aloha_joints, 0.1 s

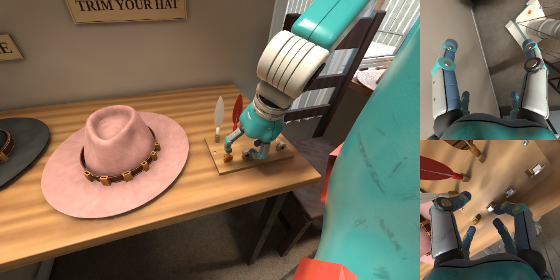R joints 45 79 -95 137 27 -69 -58, 267 -369 65, 25 -17 -95, -80 52 -31, 52, tips 0 -49 123, 18 0 119, 0 17 119, -51 0 123. L joints 62 93 -36 113 -72 106 -50, 362 415 415, 0 0 -100, 0 -100 0, 126, tips 0 73 123, 73 0 123, 0 -73 123, -73 0 123. Torso joints 529. Base. Head -50 40. Camera 131 -65 352, 49 -58 -65, -76 -65 0
[1.075, 1.617, -0.629, 1.968, -1.252, 1.851, -0.867, 1.00, 0.000, 0.073, 0.123, 0.073, 0.000, 0.123, 0.000, -0.073, 0.123, -0.073, 0.000, 0.123, 0.782, 1.372, -1.653, 2.391, 0.471, -1.212, -1.015, 0.42, 0.000, -0.049, 0.123, 0.018, 0.000, 0.119, 0.000, 0.017, 0.119, -0.051, 0.000, 0.123, 0.529, 0.000, 0.000, 0.000, -0.864, 0.703]

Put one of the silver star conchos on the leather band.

[1.075, 1.617, -0.629, 1.967, -1.252, 1.851, -0.868, 1.00, 0.000, 0.073, 0.123, 0.073, 0.000, 0.123, 0.000, -0.073, 0.123, -0.073, 0.000, 0.123, 0.782, 1.372, -1.652, 2.391, 0.472, -1.212, -1.014, 0.33, 0.000, -0.035, 0.125, 0.019, 0.000, 0.122, 0.000, 0.015, 0.120, -0.040, 0.000, 0.124, 0.529, 0.000, 0.000, 0.000, -0.863, 0.703]
